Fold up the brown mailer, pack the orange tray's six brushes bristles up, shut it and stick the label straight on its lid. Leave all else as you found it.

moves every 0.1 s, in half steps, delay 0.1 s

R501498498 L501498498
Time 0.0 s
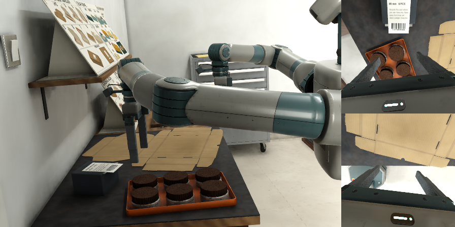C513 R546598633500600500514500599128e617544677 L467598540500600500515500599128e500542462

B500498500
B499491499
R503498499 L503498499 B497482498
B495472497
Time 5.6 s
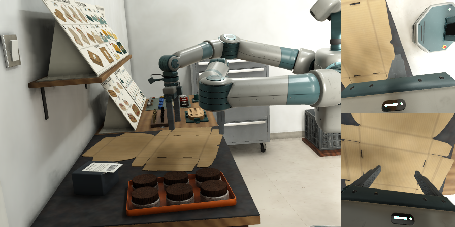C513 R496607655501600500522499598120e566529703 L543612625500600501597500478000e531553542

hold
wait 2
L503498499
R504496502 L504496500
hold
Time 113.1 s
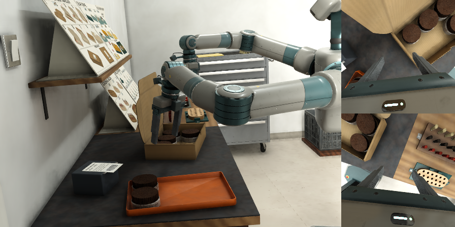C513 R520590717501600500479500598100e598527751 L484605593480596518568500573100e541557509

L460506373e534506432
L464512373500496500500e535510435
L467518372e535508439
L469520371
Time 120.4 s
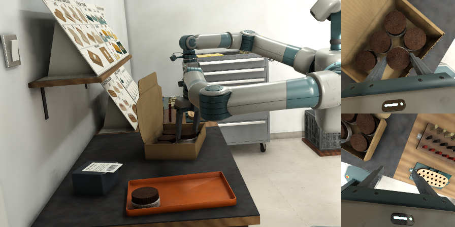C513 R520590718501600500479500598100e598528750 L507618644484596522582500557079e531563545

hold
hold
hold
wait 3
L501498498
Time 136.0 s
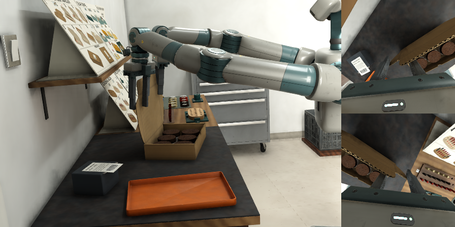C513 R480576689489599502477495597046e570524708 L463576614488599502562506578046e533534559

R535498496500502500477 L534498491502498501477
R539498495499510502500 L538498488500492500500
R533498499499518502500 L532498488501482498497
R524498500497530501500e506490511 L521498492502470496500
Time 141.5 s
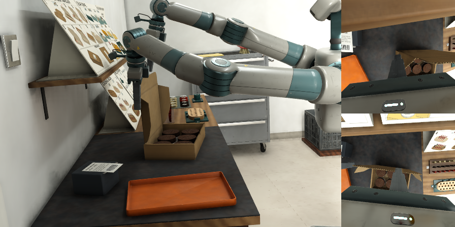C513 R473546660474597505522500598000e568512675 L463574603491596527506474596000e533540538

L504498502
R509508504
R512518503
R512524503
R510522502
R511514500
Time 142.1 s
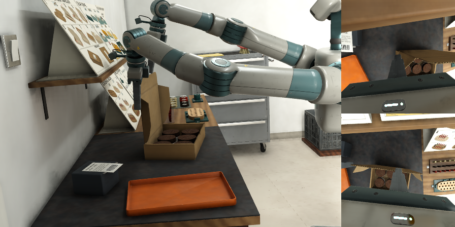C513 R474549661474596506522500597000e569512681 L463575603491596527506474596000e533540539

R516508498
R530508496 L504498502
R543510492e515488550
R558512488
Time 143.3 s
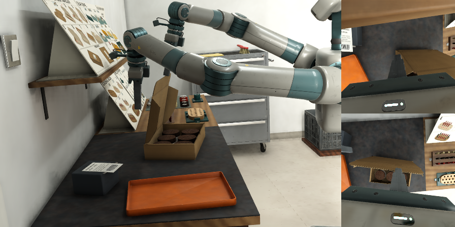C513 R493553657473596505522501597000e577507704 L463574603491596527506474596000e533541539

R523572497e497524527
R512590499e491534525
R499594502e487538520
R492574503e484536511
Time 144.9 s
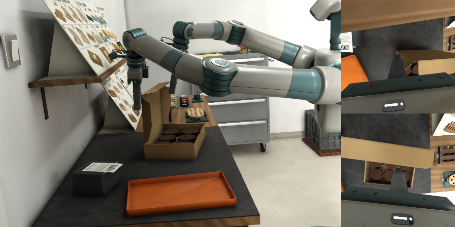C513 R498569658474597503523503597000e579512716 L463575603491596527506474596000e533540539

R526446590465506496540e549520598
R502452599460506496540e539536589
R481456594458506497540e525542568
R451462577459506499540e503542534
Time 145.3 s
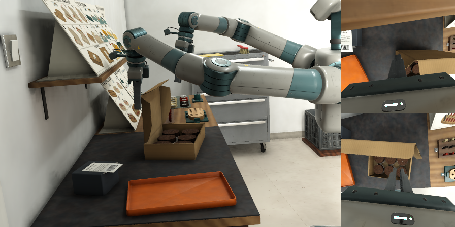C513 R502560673476596485526522594039e587515732 L463574604491596527506474596000e533540539

R425470557459506504540
R408490536462504507540
R407512523464504508540
R426546509475504507517
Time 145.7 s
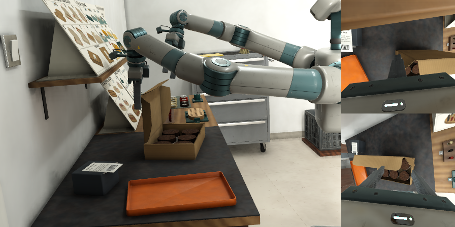C513 R489556682474589462528544585119e583524732 L463574603491596526506474596000e533540538

R451568503
R476558496
R493532497
hold
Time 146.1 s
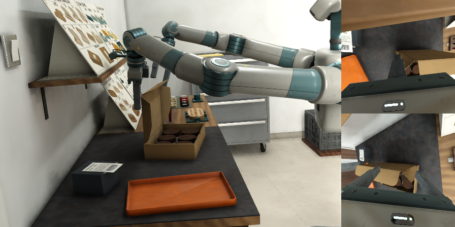C513 R480566683472585455529552581124e580531731 L463575604491596526506474596000e533540538

hold
hold
R505498483 L519500512
R508498466e496494489 L533500525
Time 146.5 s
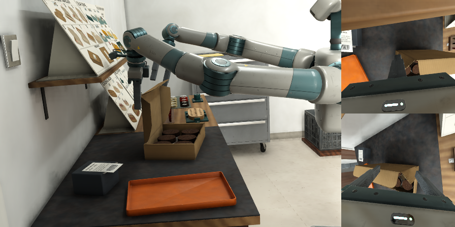C513 R480566683472585456529552581124e580531732 L463574604491596527506474596000e533540538

R512496453499498502500 L542500534502500501500
R515496452 L539498535
R513498455 L532498536
R510500456 L527500538
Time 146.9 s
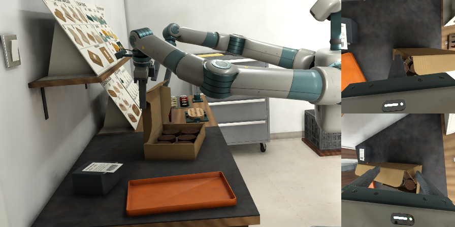C513 R482566676471585456528552581125e580530731 L468575608490596527506474596000e533542537

R513500466499500502500 L527500529502502501500
R519502476498500504500 L528502517503502503500
R533504484495500507500 L538506503507502505500
R547508481494498508500 L548510499508502506500
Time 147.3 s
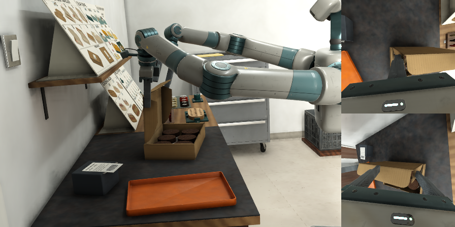C513 R484567671471585456528551581125e580530732 L472575612489596527506474596000e533543536

R561514481493498510500e543520560 L559518495510502507500
R568520480493498512500e545518561 L566524494510504507500
R569528478493496510500e545520557 L566532494510504507500
R569536478498496510500 L566538494510506507500
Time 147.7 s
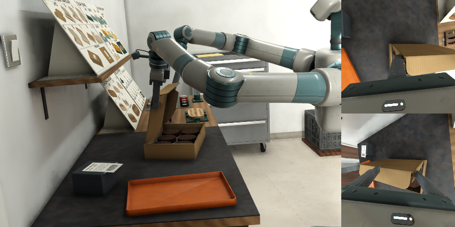C513 R492568669466583455524554581125e588531741 L480577611484594531508470595000e535547525

R563550475507498505500 L563546495510506507500e522540435
R560562474516500503500e512500512 L561554494512506507500
R556572472524502500500 L557562494512506507500e522550440
R549574473527502499500e492488492 L553566495509508508500e524554445
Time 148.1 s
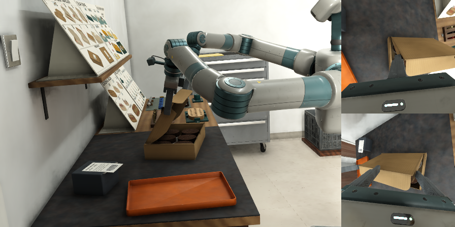C513 R504576667462583460522550584125e594532748 L491584608480591536512466593000e539553513

R544580475527502499500e481490479 L545570496509508508500
R537580481527502499500 L540568498508508508500
R530578482524502500500 L533566499508508508500
R523572486522502501500 L529560499506508507500
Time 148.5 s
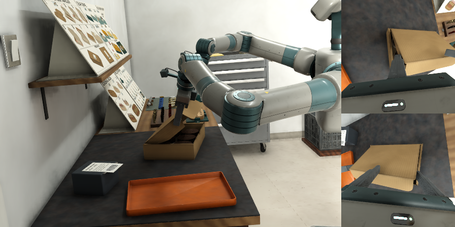C513 R512590663461590479524532591125e591528743 L500596607475587542518461591000e545564502

R516550489514500502500 L519542502504506506500
R508526492506500501500
hold
L504502506
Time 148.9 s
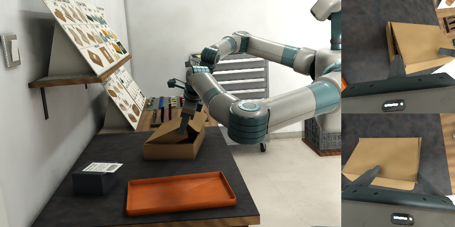C513 R514598662461591488526523594125e588528740 L502603606473586544521461589000e547567499

hold
R503500499496498498503 L505500502
R501502513500500485500 L512500481
R500502530503500473500 L527500464502504496500
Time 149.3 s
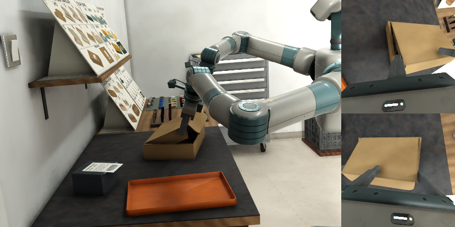C513 R514599662462592488526523594128e588528740 L502603606473586544521461589000e547567499

R498502534505502474500 L554502461500506489500
R499500528503500484500 L582504477499508478500
R501500518 L602504506498510471500
L609504535497510468500e482496525
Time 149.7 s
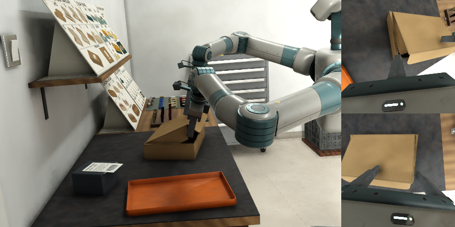C513 R514599667474596489529519594128e586529739 L514604601484588545521458589000e551567493

L596506564497508477500e468498549
L579508589e455500572
L555510609
L538512623
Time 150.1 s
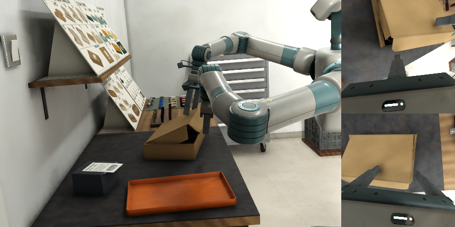C513 R514599668474596489529518594128e587529739 L528605614494589544520458588000e544567504

L519512631501498503500
L504512626503496508500
L481514594504494515500
L461514555506492520500
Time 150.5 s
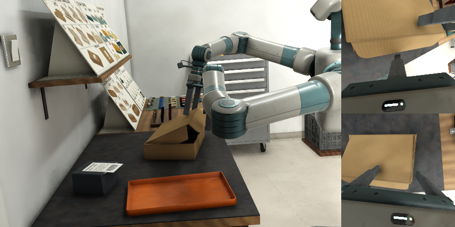C513 R514599668474596489529519594128e587529739 L529608635490589545519458588000e536569523

L448516523505492518500
R503502497501500498500 L449512512505494513500
R509516495501498494500 L461506509503496508500
R513530495499496488500e487512490 L476500505
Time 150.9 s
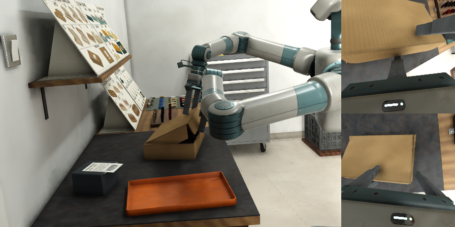C513 R513599668474596489530519594128e587529740 L522612639482587546519458588000e536571525

R518544495498496484500
R519550495499496482500 L496490498
R518554495502494481500 L509490495
R512548497503494484500 L521488492502500501500e501490492
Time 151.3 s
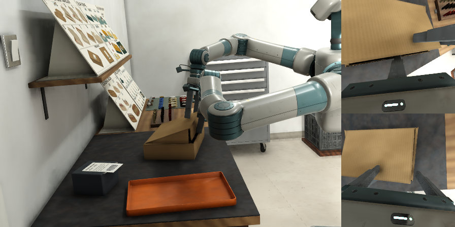C513 R516605667483597485530520593128e585532739 L521611639482587546520458588000e536571526

R511546496 L541478487501504494500
R508550497502498495500 L551466479497508486500
R506550496 L539458456
R505544498 L512454433
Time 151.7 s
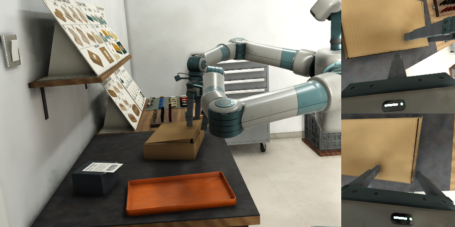C513 R517614667488598486529518594128e583537738 L528607636488588546520457588000e536568523

R503530499 L485450419
L474450419500498500500
L480462445
R503506499 L489480471
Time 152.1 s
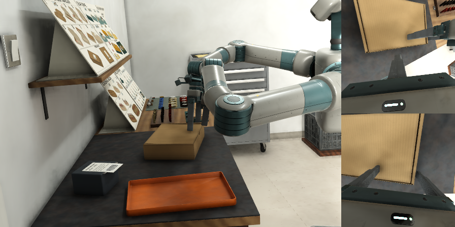C513 R517616667487598485529518594128e583539739 L526600624488588546520457588000e539565514

L497494492499500502500
hold
hold
R493484510509492495500 L481490483494512508500
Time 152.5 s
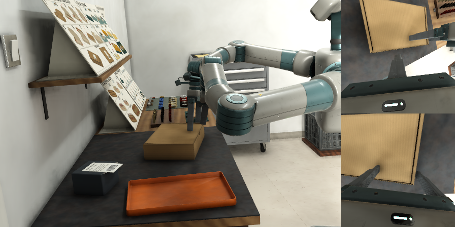C513 R517617667487598485529518594128e583539739 L525598622487588545520457588000e540564511

R482462521515486491500 L461482465488524517500
R472442529518480488500e474462454 L444474449483532523500
R472434529518478488500 L443474447482534525500
R474436530517476490500 L443474445482536525500
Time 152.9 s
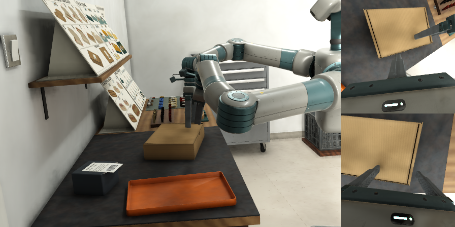C513 R513609671494600492520509598128e580534733 L516595615484590541538468587000e542560508

R475442526516478489460 L445480445482534525540
R477452518512482492460 L444486443481532529500
R481464509506490496460 L447492442481528533500
R485476500503494499460 L452498440482526536500e520492465
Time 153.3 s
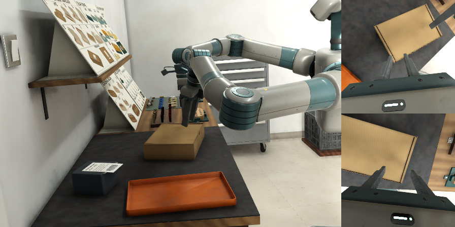C513 R509601674500600499510501600085e577531727 L508593606479591535556482581040e543558505

R486484496502498501460 L455504439484524537500e524500456
R489490491500498500460 L455506439484524537500e527504453
R487492490500500500467 L455508439484524537500e530510452
R489492491500498500500 L455508439484524537500e532508451
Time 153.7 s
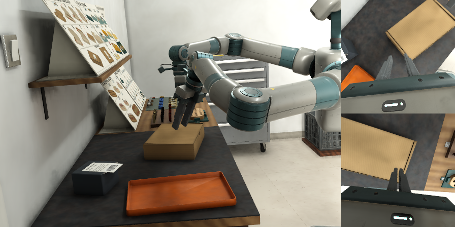C513 R506599673500600499508501600000e575529723 L499594594462588530571506570040e549558496

R488490493 L457506440484524537500e535512450
R489488491 L455504439484524537500
R489490491 L457504440484526537500
R489490491499498502500 L456504441484526537500
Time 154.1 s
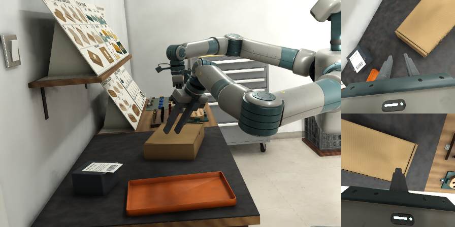C513 R504598672500600500507500600000e574530721 L492595585450582529576526559040e553559489

R489492491 L457504440486524537500
R488492493 L458504442486524537500
R488492493500498500500e488496477 L458502442486524537500
R488490493 L458502442484524537500
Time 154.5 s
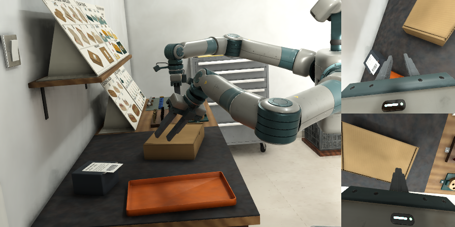C513 R501596670500600499506501600000e572529717 L483596573437571531576550542040e564563478

R488490493 L458502442483524538500
R489490491500498500500 L459504443483524538500
R489492491 L459502443484526537500
R491490492 L459502443486526537500
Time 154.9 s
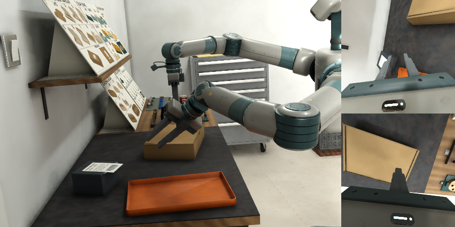C513 R499595668500600499505501600000e571529715 L476597564428561533569567527040e571564472

R490490493499498502500 L460500441486524537500
R488490493 L462502442486524537500
R488490493 L461500444484524537500
R488492493500498500500 L461500444484524537500
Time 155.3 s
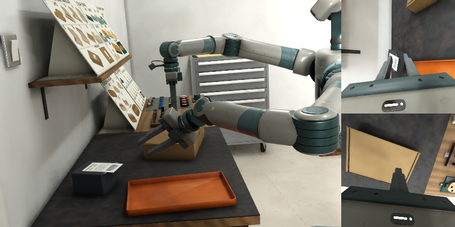C513 R496593666500600499504501600000e570529711 L468598553421546541554584509040e581566465

R489492491 L461504446484524537500
R491492492 L458512451486524537500
R492492494502498501500 L455524463487522534500
L448548479492514523500
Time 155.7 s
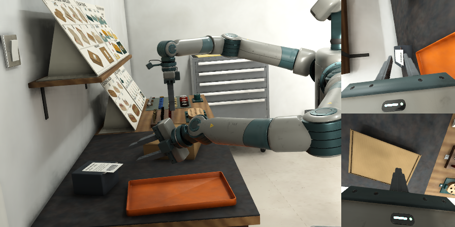C513 R494592665500600499503501600000e568529708 L462600545419535548537593495040e585566463

R498496499 L445564496
L459554504498502504500
hold
hold
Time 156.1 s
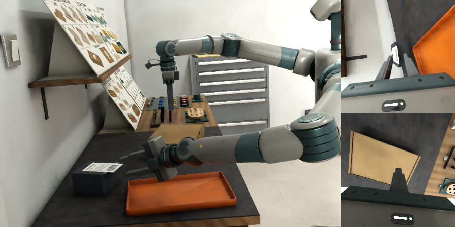C513 R493592665500600500502500600000e568529707 L453610544420530551530595491040e579570467

hold
hold
hold
hold
L501498503
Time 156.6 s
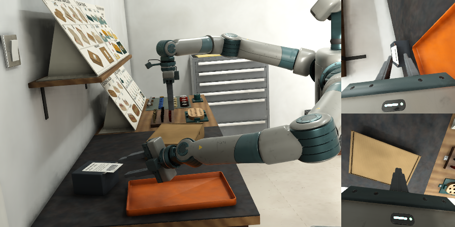C513 R494592664500600500502500600000e568528707 L453610543420530551530595491040e579570467

hold
hold
R502498501
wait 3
L484500521500500500490
L465504539
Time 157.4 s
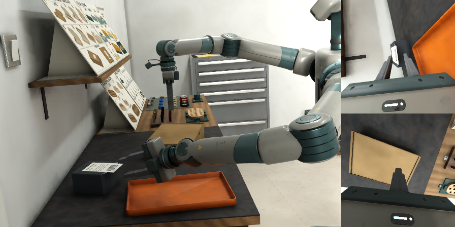C513 R494592664500600500502500600000e568529707 L453610543419530551530595491040e578570467

L450506554
L448508554500502500500
L456504540
L465502524
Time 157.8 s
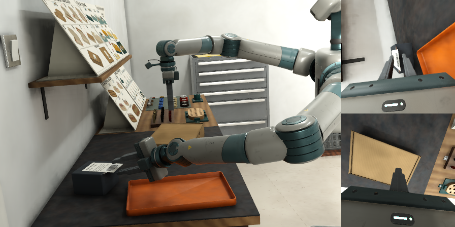C513 R493592664500600500502500600000e568529707 L444611552420531552531595491030e569572475

hold
hold
L496496505499498502470
hold
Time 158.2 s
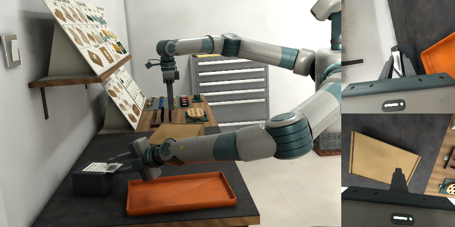C513 R494592664500600500502500600000e568529707 L441612553420531552531595491030e567571476

L496496505499500502500
hold
L496500505
L498498505
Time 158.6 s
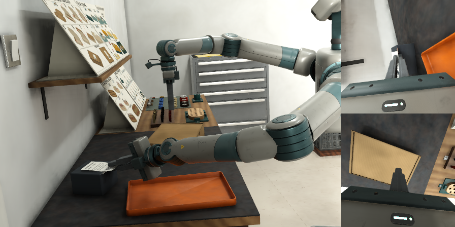C513 R494592664500600500502500600000e568529706 L441611553420530551529595490006e567572476

L498490505
L499478506
L502462505
L509442504
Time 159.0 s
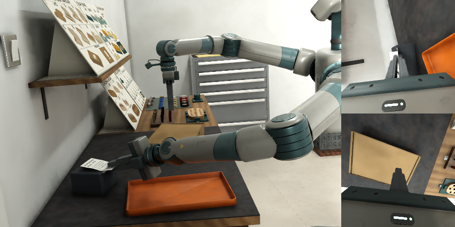C513 R493592664500600500502500600000e568529707 L441610553420531551530595490006e567569476

L520422500
L532406497
L536420492
L526440496
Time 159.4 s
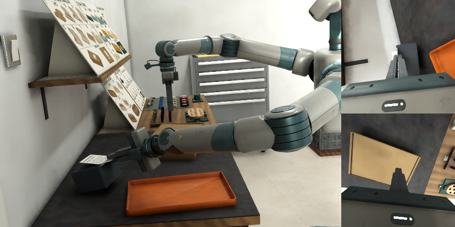C513 R493592665500600500502500600000e568528707 L442603553420532551531594490003e568564474

hold
hold
L497464503
hold
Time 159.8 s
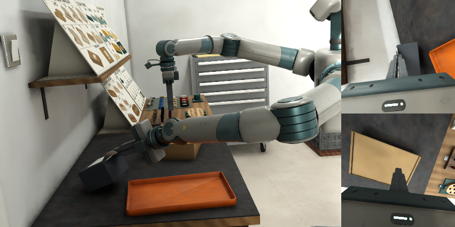C513 R493592664500600500502500600000e568528707 L445599553422536551536593489004e570559473

hold
hold
hold
hold
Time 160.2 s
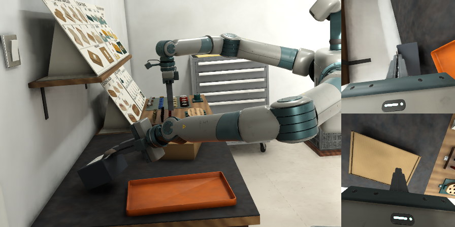C513 R493592664500600500502500600000e568528707 L445598552421535551535593490004e570559473

hold
L484480502
L469480506
L457482509
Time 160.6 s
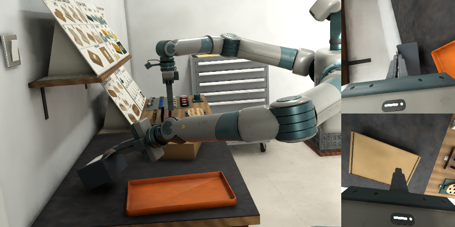C513 R493592664500600500502500600000e568528707 L444598553422535551535593490004e569559473

L455482509
L462484507
L468486503
L478490501
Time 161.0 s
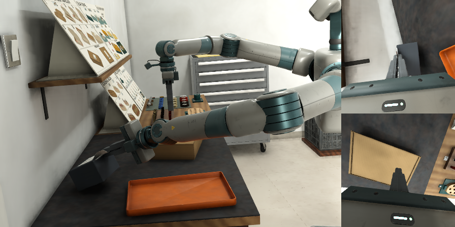C513 R493592664500600500502500600000e568528707 L436599555422535551535593490004e562554479

L487496501
L496500498
L505502498
L513506495
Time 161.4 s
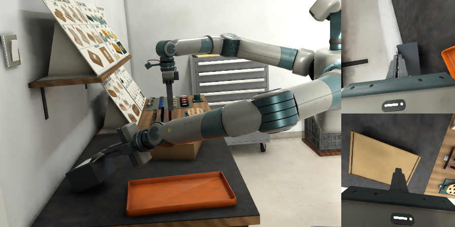C513 R493592664500600500502500600000e568528707 L435601555421534551534594489003e561557480

L518510495
L520516494
L525520493
L527524492
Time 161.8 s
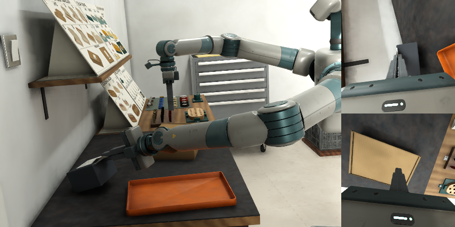C513 R493592664500600500502500600000e568528707 L437603555420531552530595490003e563563478

L527526492
L524526495
L521524496
L519524497
